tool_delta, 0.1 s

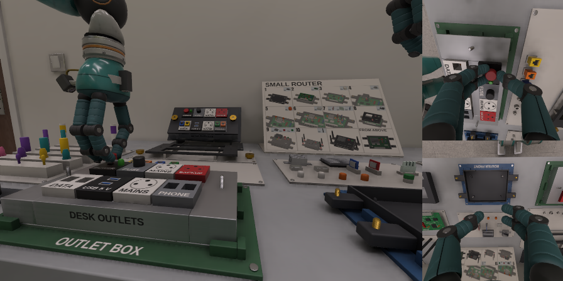R 264 -83 203, 0 100 0, -99 0 11, 30, tips 0 -24 146, 12 23 147, -12 23 147. L -173 66 289, 0 100 -6, 15 6 99, 12, tips 0 15 145, 12 -14 146, -12 -15 146. Base. Camera 133, 0 16 99, 100 0 0

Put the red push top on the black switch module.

R500500500500500500501t500500500i500500500m500500500 L500500503500500500488t500499500i500501500m500502500 B500500500
